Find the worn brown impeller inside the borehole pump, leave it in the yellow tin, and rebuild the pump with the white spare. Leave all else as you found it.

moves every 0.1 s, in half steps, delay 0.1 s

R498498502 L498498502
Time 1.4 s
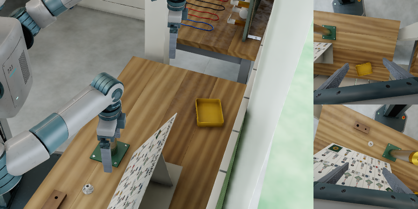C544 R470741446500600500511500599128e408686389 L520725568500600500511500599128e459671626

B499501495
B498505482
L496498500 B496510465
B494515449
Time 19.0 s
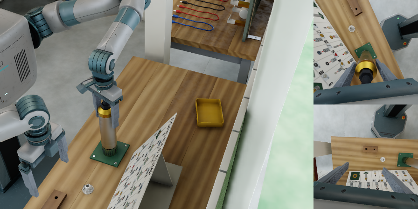C544 R426740423500600500546500589128e348686392 L460759499500600500439500580074e482679580

L498500502500642500500e516540500
L500500502500642500500
L498498502500642500500
L498498504500618500500e510532499
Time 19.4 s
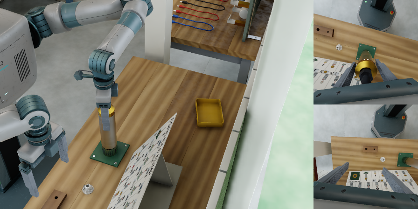C544 R426741423500600500546500589128e348686392 L460759499500600500518500598074e485686580

L498498504500574500500
hold
hold
L498498502500500500475
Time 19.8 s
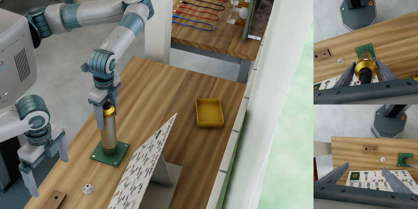C544 R426741423500600500546500589128e348686392 L460759499500600500549500587074e485688581

hold
hold
L500498502500500500500
L500498502500476500500
L500498502500430500500
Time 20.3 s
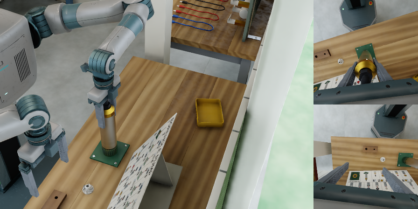C544 R426741423500600500546500589128e348686392 L460759499500600500548500587059e485688580

L500498502500388500500e492476497
L500498502500366500500
L500498502500360500500e486462498
L500500502500358500500
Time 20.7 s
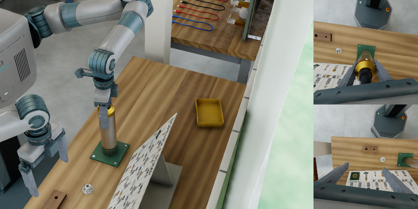C544 R426740423500600500546500589128e348686392 L460759499500600500489500599059e484683581

L500500502500358500500
L500500500500358500500e483462494
L500500500500358500500
L500500500500356500500
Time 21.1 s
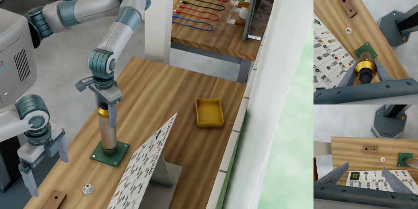C544 R426740423500600500546500589128e348686392 L460759499500600500419500559059e481676580

L500500500500356500500e479458492
L500500500500358500500
L500500500500358500500
L500500500500358500500e472456487
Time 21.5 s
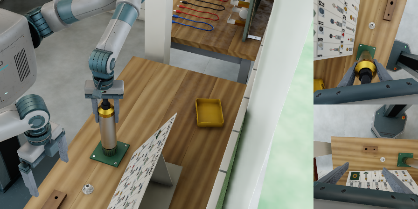C544 R426740423500600500546500589128e348686392 L460759500500600500402500479059e477668579

L500500500500358500500
L500500500500358500500
L500500500500358500500e464452482
L502500500500356500500
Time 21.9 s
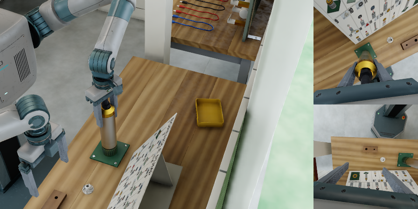C544 R426741423500600500546500589128e348686392 L460759499500600500450500413059e472660578

L502500500500356500500
L502500502500358500500
L502500502500358500500e448448469
L502500502500358500500
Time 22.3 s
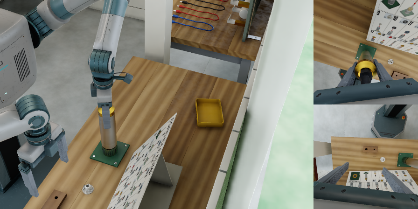C544 R426740423500600500546500589128e348686392 L459759499500600500531500405059e464651574

L502500502500382500500
L502500502500426500500
hold
hold
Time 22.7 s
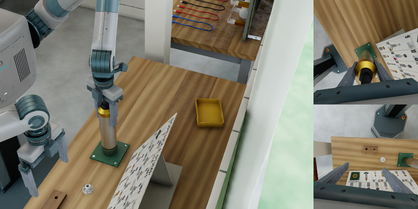C544 R426741423500600500546500589128e348686392 L460759499499600499581500442059e457645571

hold
hold
L502500502502500500515
hold
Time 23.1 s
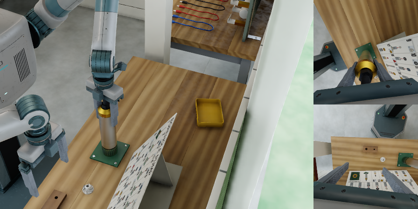C544 R426741423500600500546500589128e348686392 L460759499500600499582500443068e457645571

hold
hold
L496498504500526498500
L496498504500570500500
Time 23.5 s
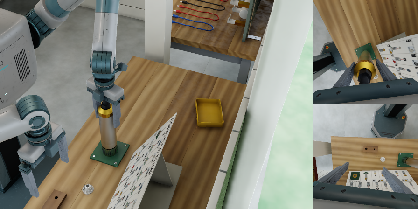C544 R426741423500600500546500589128e348686392 L460759499500600500580500440074e457645571

L498500504498612500500
L500500502500634500500
L500500502498642500500
L498498502500642500500
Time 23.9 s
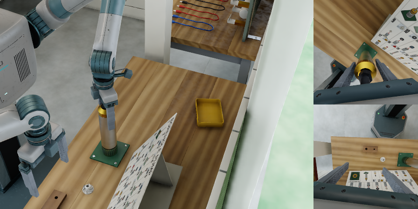C544 R426741423500600500546500589128e348686392 L460759499500600500523500403074e466653575

L498498502500642500500e546558517
L498498502500642500500
L500498502500642500500
L500500502500642500500e535554510
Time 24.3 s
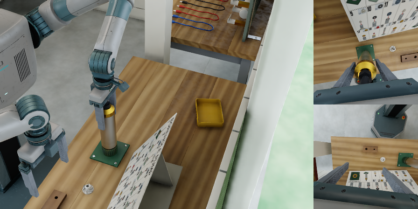C544 R426741423500600500546500589128e348686392 L460759499500600501443501418074e473663578

L500500504500642500500
L498500504500642500500
L498498502500642500500e527548505
L498498502500642502500
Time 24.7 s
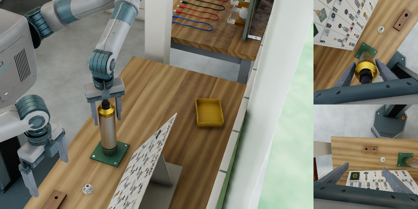C544 R426741423500600500546500589128e348686392 L460759499500600500401501488074e478671579

L500498502500642502500
L498500502500642500500e520544502
L498500502500642500500
L498500502500642500500
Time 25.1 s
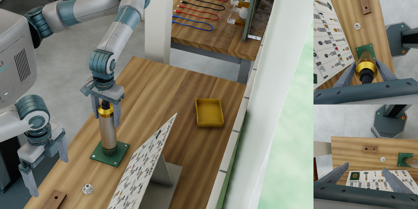C544 R426741423500600500546500589128e348686392 L460759499500600500424500565074e482678580

L498498502500642500500e516540500
L500498504500642500500
L500498504500642500500
L498498504500642500500e512536499
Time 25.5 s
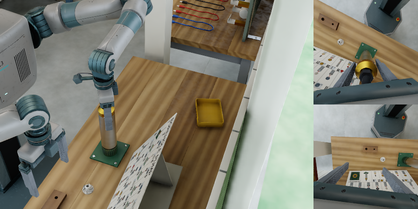C544 R426741423500600500546500589128e348686392 L460759499500600500497500600074e484685580

L498500502500618500500
L498498502500574500500
hold
hold
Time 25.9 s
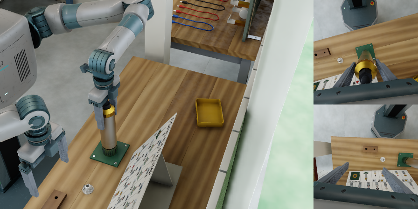C544 R426741423500600500546500589128e348686392 L460759499500600500548500588074e485688580

L498498502500500500474
L498498502500500500500
hold
hold
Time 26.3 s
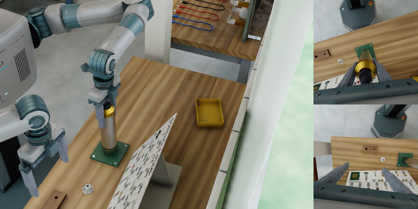C544 R426741423500600500546500589128e348686392 L460759499500600500549500587059e485688580

L500498502500474500500
L500498502500430500500
L500498502500388500500e492474499
L498498502500366500500
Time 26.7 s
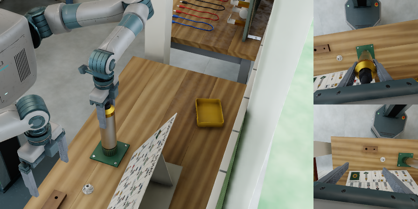C544 R426740423500600500546500589128e348686392 L460759499500600500519500598059e485686580

L498498502500360500500
L498498502500358500500e485464496
L498498500500358500500
L500500500500358500500
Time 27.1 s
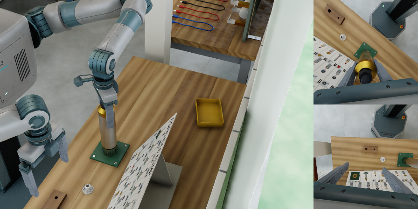C544 R426741423500600500546500589128e348686392 L460759499500600500441500580059e482680580

L500500500500358500500e483462494
L500500500500358500500
L500500500500358500500
L500500500500358500500e477458490
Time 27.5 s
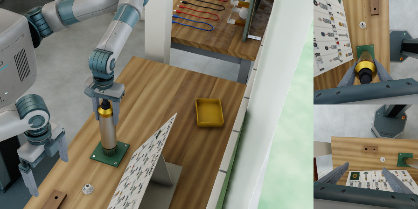C544 R426740423500600500546500589128e348686392 L460759500500600500401500510059e479673580

L500500500500358500500
L500500500500356500500
L500500500500356500500
L500500500500358500500e468454483
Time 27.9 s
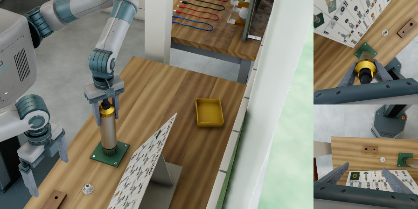C544 R426741423500600500546500589128e348686392 L460759499500600500426500433059e475665579

L502500500500358500500
L502500500500358500500
L502500500500358500500
L502500502500358500500e453448475
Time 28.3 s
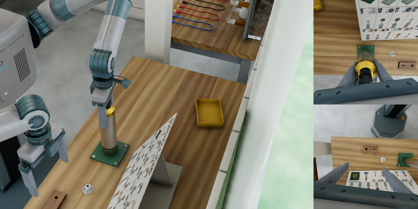C544 R426740423500600500546500589128e348686392 L459759499500600500511500401059e469656576

L502500502500358500500
L502500502500356500500
L502500502500382500500
L502500502500426500500
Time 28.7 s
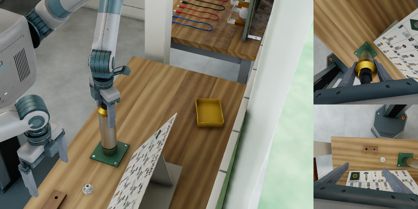C544 R426741423500600500546500589128e348686392 L460759499500600500577500436059e460647572

hold
hold
hold
hold
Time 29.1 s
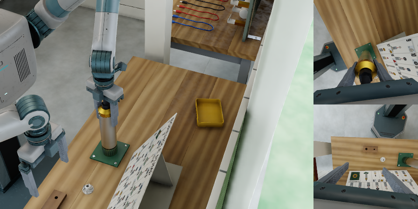C544 R426741423500600500546500589128e348686392 L460759499499600500582500442059e458646572

L500492504
L500484504
hold
hold
L498486502
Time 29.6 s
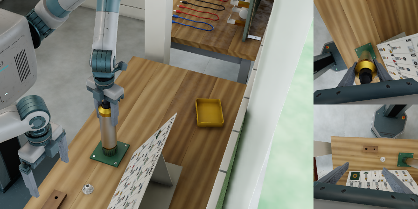C544 R426741423500600500546500589128e348686392 L460758499499600500582500442059e458646572

hold
hold
hold
hold
L498472502500504500500
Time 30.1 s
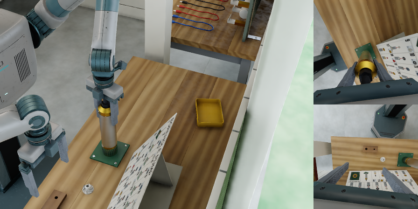C544 R426741423500600500546500589128e348686392 L460758499500600500581500442059e457645572

L498448502500508500500
L500416502500512500500
L498396504500514500500
L498378504498518498500
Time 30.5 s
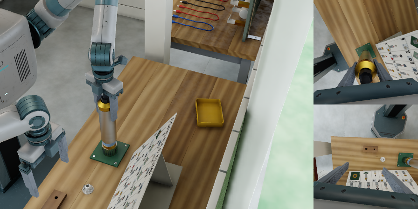C544 R426741423500600500546500589128e348686392 L460747499499600501578501437059e456643576

L498374502498518498500
L498374502498520500500
L498378502500520500500
L499380506500520500500
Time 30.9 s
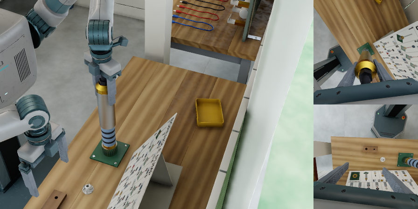C544 R426741423500600500546500589128e348686392 L460727499499600500570500429059e453638582

L498388516500518498500
L492412541500514500500
L488440570
L483472602500504500500
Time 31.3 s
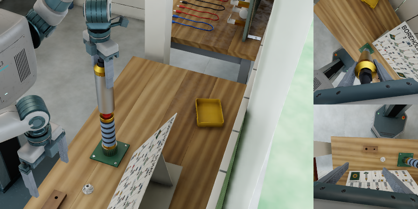C544 R426741422500600500546500589128e348686392 L459712504500600500564500423059e450635589

L479492625
L477508635e508510628
L477518637e518528629
L478538629
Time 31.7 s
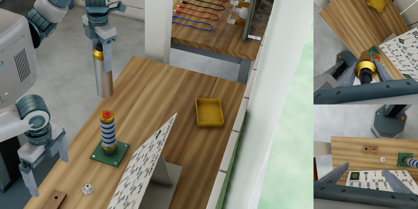C544 R426740423500600500546500589128e348686392 L456713525500600500563500422059e451635610

L481560617
L484588592
L487608568
L492622539
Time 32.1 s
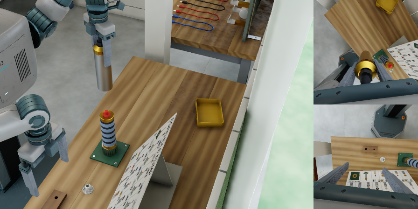C544 R426740423500600500546500589128e348686392 L454727542500600500563500422059e455642626

L494628519e545536485
L497630506e546536465
L496628504e547536455
L496624502e549540450
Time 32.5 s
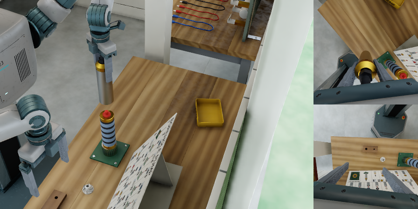C544 R426741423500600500546500589128e348686392 L453753545500600500563500422059e462649622

L496614502e555554454
L496592502e557562466
L498566502e546556479
L498542502e528538483
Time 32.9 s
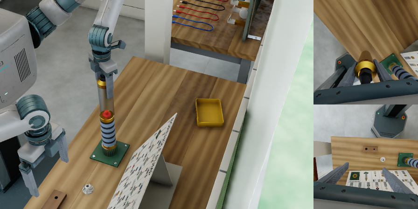C544 R426741423500600500546500589128e348686392 L453769545500600500563500422059e471658616

L498526502e517522488
L496512502e509512491
L498502500e506506495
Le502502498
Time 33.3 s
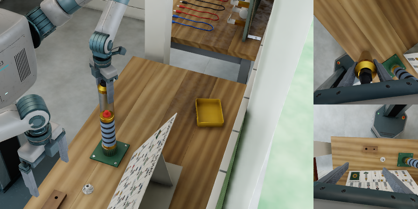C544 R426740423500600500546500589128e348686392 L453773545500600501563500422059e473660614

hold
hold
L498500500498500500520
hold
hold
